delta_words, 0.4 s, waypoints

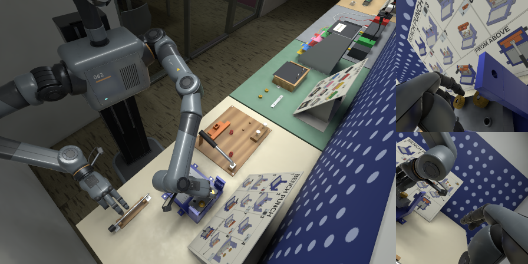R -267 735 223, 37 87 -33, 65 -49 -58, 96, tips 17 -13 122, 29 106 123, 6 107 125, -13 40 67. L 52 817 286, 19 95 24, -98 17 10, 50, tips 17 -3 124, 28 -95 124, 6 -44 75, -13 -40 66. Base. Camera 874, 3 80 59, 100 -4 0

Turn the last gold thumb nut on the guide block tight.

R right 1 up 1 away 1 tipaway 0t500500500i500500500m500500500r500500500 L left 20 up 1 away 7 cw 1 close 4t500499500i499509500m500500500r500500500 B500500498
